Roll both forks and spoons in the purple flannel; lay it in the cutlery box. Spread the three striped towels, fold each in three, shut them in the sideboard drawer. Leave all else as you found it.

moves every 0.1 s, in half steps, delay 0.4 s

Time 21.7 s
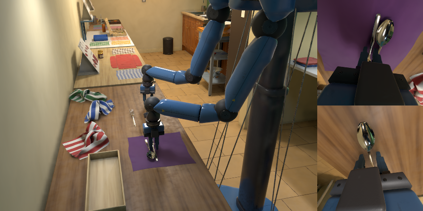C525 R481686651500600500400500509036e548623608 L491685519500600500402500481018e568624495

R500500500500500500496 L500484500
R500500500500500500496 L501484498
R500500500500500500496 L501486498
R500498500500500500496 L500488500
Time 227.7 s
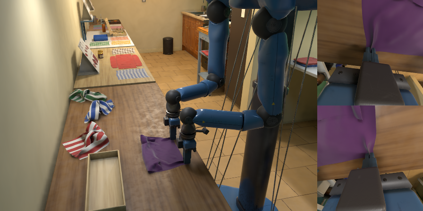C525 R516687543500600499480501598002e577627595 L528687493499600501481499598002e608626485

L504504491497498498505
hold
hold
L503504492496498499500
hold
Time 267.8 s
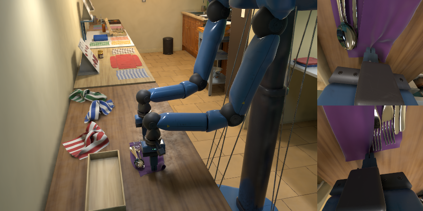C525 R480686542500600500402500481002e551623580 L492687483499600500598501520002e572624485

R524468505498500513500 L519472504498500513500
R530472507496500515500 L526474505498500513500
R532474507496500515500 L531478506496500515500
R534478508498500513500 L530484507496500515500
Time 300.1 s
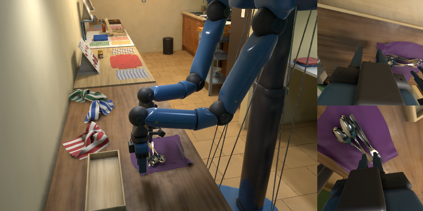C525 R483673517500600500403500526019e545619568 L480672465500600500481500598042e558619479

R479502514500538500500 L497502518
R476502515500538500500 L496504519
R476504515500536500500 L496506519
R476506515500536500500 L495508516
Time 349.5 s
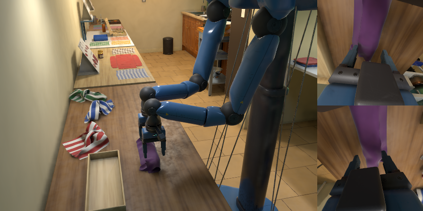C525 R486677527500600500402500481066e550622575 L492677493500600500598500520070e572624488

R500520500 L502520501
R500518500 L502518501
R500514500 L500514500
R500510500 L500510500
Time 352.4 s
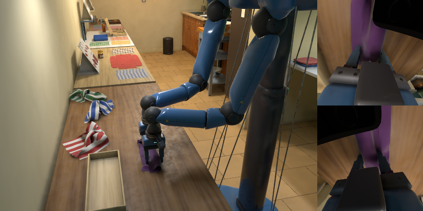C525 R486687526500600500402500481045e550622574 L492686494499600500598501520056e572624488

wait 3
L500502500
L501500498
L503500500501500498497
L502500501501500498496
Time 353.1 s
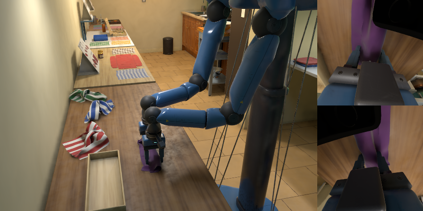C525 R486687526499600500402499481040e550622574 L492686494499600500598501520056e572624488

L500500500500500500509
L500500500
hold
R500500500500500500497 L500502500500500500497
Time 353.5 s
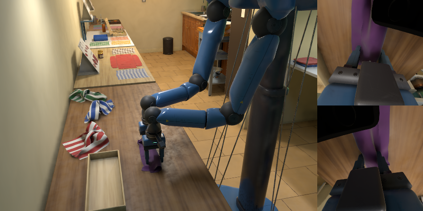C525 R486687526500600500402500481040e550622574 L492686494500600500598500520055e572624488

R500500500500500500509 L500500500500500500509
hold
hold
R500500500500500500497 L500500500501500498497
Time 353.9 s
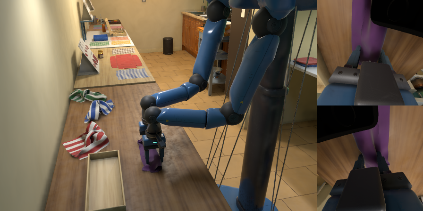C525 R486687526499600500402499481040e550622574 L492686494500600500598500520054e572624488

hold
L500500500500500500500
R500500500500500500509
R500500500500500500497
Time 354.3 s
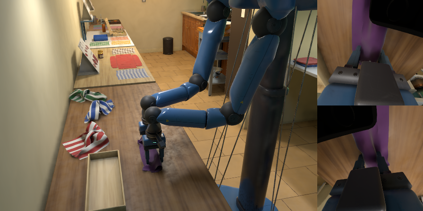C525 R486687526499600500402499481039e550622574 L492686494500600500598500520053e572624488

L500500500500500500497
hold
L500500500500500500497
R502500501500500500497
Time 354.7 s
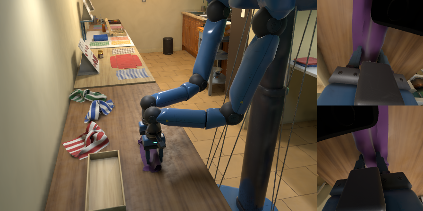C525 R486687526499600500402499481037e550622574 L492686494500600500598500520048e572624488

L500500500500500500497
hold
L500498500500500500497
R500500500500500500497
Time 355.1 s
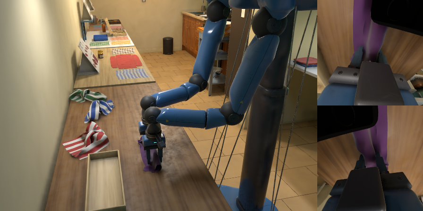C525 R486687526499600500402499481030e550622574 L492686494500600500598500520042e572624488

R500500500500500500509 L500500500500500500497
hold
L500502500500500500497
hold
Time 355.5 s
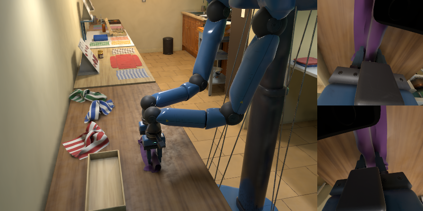C525 R486687526499600500402499481029e550622574 L492686494500600500598500520037e572624488

hold
hold
hold
R500498500 L500500500
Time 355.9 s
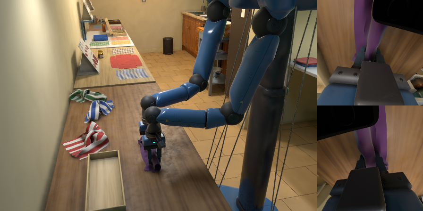C525 R486687526499600500402499481031e550622574 L492686494500600500598500520032e572624488

R500496500 L500498500
R500492500 L500494500500500500497
R498488499 L497490500500500500496
R498486499 L497486500500500500509
R500486500 L498486499
R499486502 L498488499500500500497
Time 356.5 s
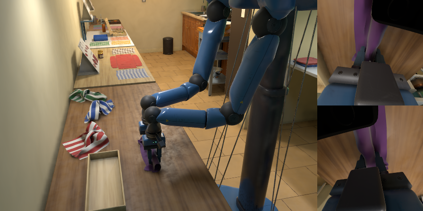C525 R486686526499600500402499481030e550622574 L492686494500600500598500520031e572624488

R497486500 L497486500
R498488499 L499486502500500500497
R500490500 L500488500
R500490500 L498492499500500500497
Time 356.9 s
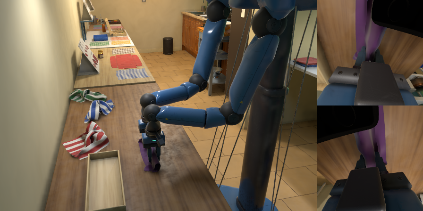C525 R486684526499600500402499481031e550622574 L492683494500600500598500520027e572624488

R498492499 L498494499
hold
hold
L500500500500500500497
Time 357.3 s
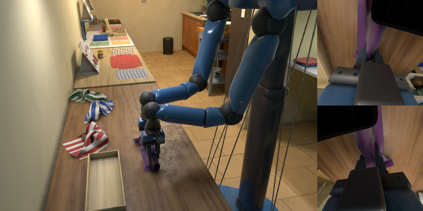C525 R485681526499600500402499481030e550622574 L491681494500600500598500520027e571623488

hold
R502498501501498498497 L502500501500500500497
hold
R500500500500500500500 L500500500500500500497
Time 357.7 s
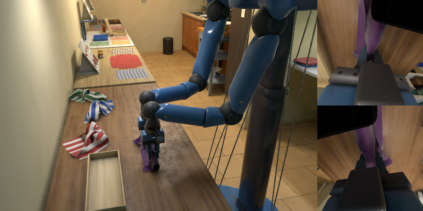C525 R485680526499600500402499481031e549622574 L491680494500600500598500520022e571623488

R500500500500502500497
R500500500 L500498500500500500497
R500500500500500500497
L500500500
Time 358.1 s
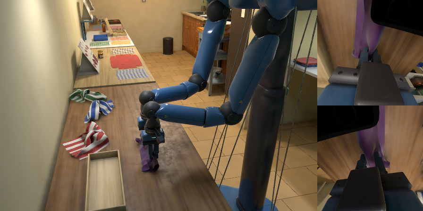C525 R485680526500600500402500480026e549621574 L491680494500600500598500520016e571623488

R500500500500500500497
hold
R500498500499500502497
hold
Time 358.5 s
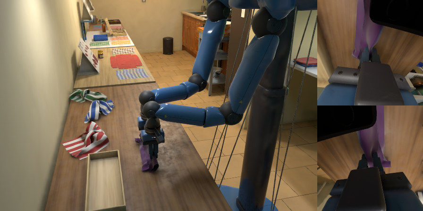C525 R485680526500600500402500481020e549621574 L491680494500600500598500520012e571623488

R500500500500500500497
hold
R500500500500500500497
hold
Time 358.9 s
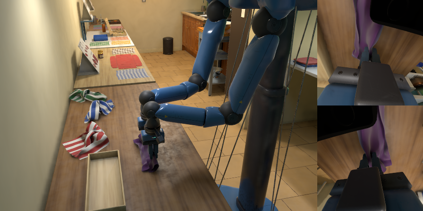C525 R485680526499600500402499481014e549622574 L491680494500600500598500520012e571623488

R500500500500500500497
hold
hold
hold
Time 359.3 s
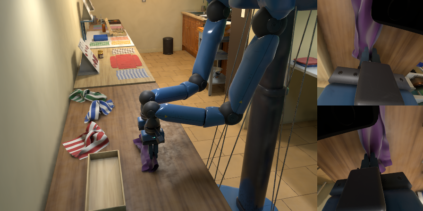C525 R485680526499600500402499481007e549622574 L491680494500600500598500520012e571623488

hold
hold
hold
hold
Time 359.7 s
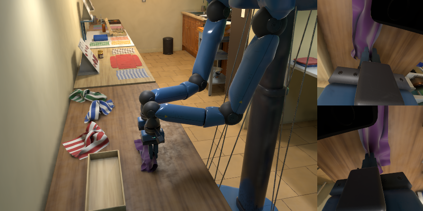C525 R485680526499600500402499481002e549622574 L491680494500600500598500520012e571623488

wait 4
L500502500
R500502500 L500504500
R498506499 L500506500
R498506499 L500508500
R498508499 L500508500
R497510500 L500508500
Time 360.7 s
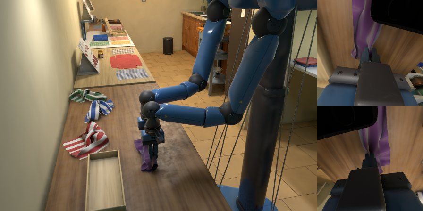C525 R485680526499600500402499481002e549622574 L491680494500600500598500520012e571623488

R497508500 L500510500
R497508500
L498508499
hold
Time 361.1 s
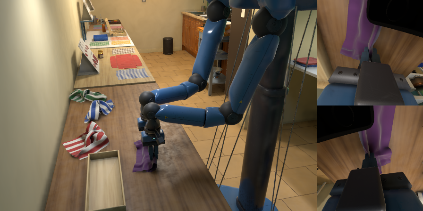C525 R485682525499600500402499481002e549621573 L491682494500600500598500519012e571623488

hold
hold
R499508502501500498540 L498508499500500500540
R499508502501500498540 L498508499500500500540
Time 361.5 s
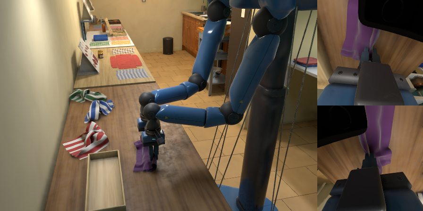C525 R485682525499600500402499481002e549621573 L491682494500600500598500519012e571623488

R499506502500500500540 L498508499500500500540
R499506502500500500540 L498508499500500500540
R499506502500500500540 L498504499501500498540
R500502500500500500540 L500500500500500500527
R502500501500500500530
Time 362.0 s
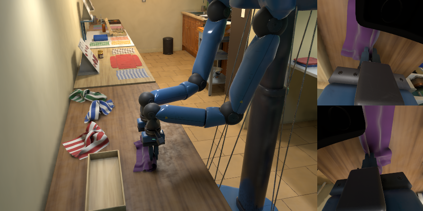C525 R485682525500600500402499481002e548621573 L491682494499600500598501519013e571623488

hold
hold
hold
hold
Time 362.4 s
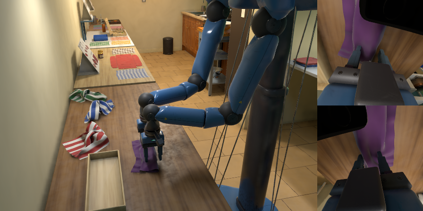C525 R484683525500600500402500481042e549621573 L491683494500600500598500519052e571623488

hold
R502490501 L500490500
R502478501 L502480501
R500466507 L502470501
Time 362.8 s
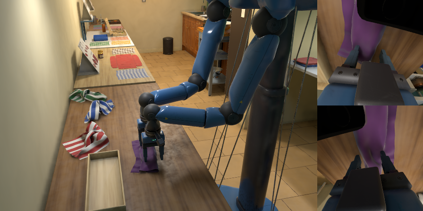C525 R484683525500600500402500481060e549621573 L491683494500600500598500519062e571623488

R496460515 L500464500
R490462530500504500500 L498466506
R485468546500510500500 L496472515
R480474560501510498500 L493480522
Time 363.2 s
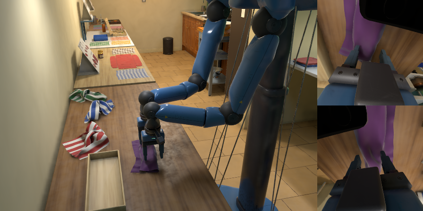C525 R484680526500600500402499481060e549621574 L491680494500600500598500519062e571623488

R477482568501512498500 L490486527
R475488569500516500500 L491494528
R478492566500520500500 L495498526
R479494564502522501500 L496500525
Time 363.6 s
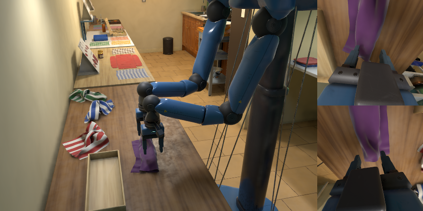C525 R482672534499600499401499486060e549622576 L491673496499600500598501519062e570623488

R480496563502522501500 L496500525
R481498558500520500500 L496500522
R484498551500518500500 L494498521
R490498537503512500500 L496498515
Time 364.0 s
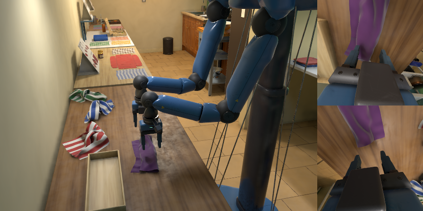C525 R476669551499600499400499501060e549623582 L489672503500600500598500519062e568622491

R493500522503508500500 L498500509
hold
hold
hold
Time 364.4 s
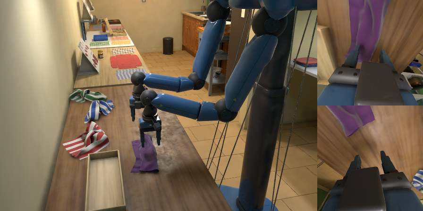C525 R473669561500600499401500514060e549623584 L488672507500600500598500519062e566622492

hold
L497500498500500500460
L492500491500500500460
L482502484500500500460
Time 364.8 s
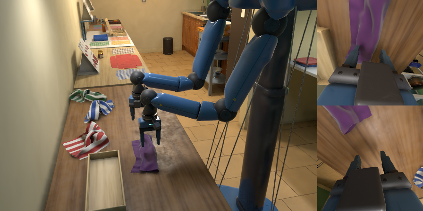C525 R472669563500600500401500516060e548623585 L488672508500600500598500519062e566622492

L475504476500500500460
L470506473500498500460
L467510470500500500471
L466514469500500500500
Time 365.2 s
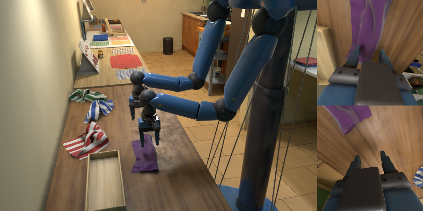C525 R472669563500600500401500516060e548623585 L487672506500600500598500519051e565621492

L464518471
L466522472
L471526476
L484526485
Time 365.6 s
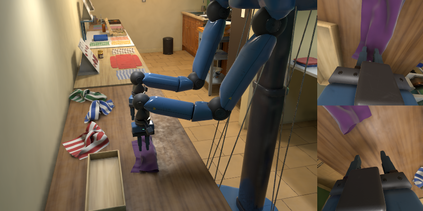C525 R472669563500600500401500516060e548623585 L479674500500600500598500519016e560619491

L495524496
L500524500
L500522500
L500520500
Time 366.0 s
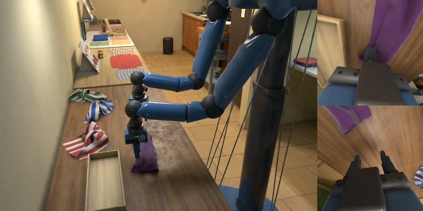C525 R472669563500600500401500516060e548623585 L472680494500600500598500520000e552616489

L500516500
L500510500
L500506500
hold
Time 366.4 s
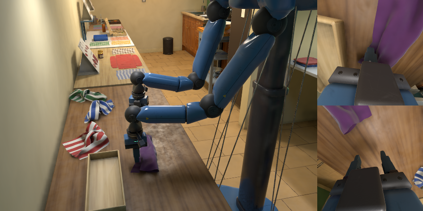C525 R472669563500600500401500516060e548623585 L472685494500600500598500520000e551615489

hold
L500502500
L496502499
L491502498
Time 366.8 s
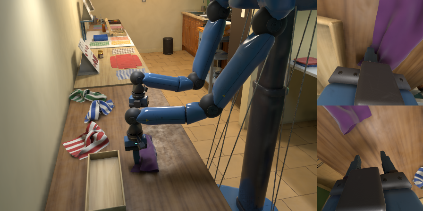C525 R472669563500600500401500516060e548623585 L472687494500600500598500520000e551615489

L487502498
L485502496
L484502495
L484502495
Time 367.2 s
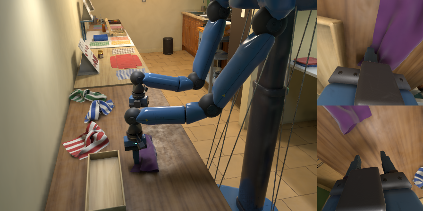C525 R473669563500600500401500516060e548623585 L471687494500600500598500520000e550615489

L485502496
L485502496
L485502496
L490502497
